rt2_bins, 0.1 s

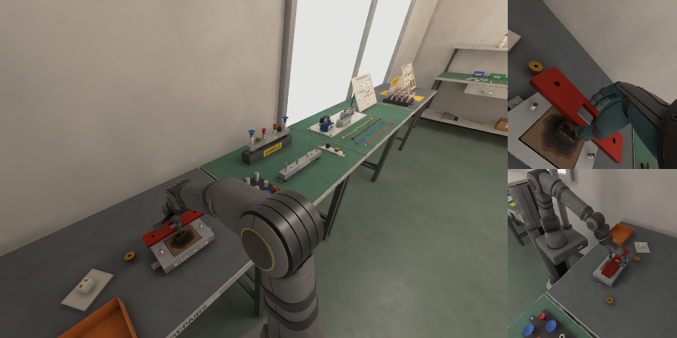R 519 94 101, 1 0 -100, 98 20 1, 43, tips 13 11 104, 18 66 105, 3 67 105. Base. Camera 13 111 625, 69 -44 -58, -54 -84 0

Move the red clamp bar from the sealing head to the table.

0 144 131 120 128 128 128 166 128 128 128 128 128 128 128 128 128 128 128 128
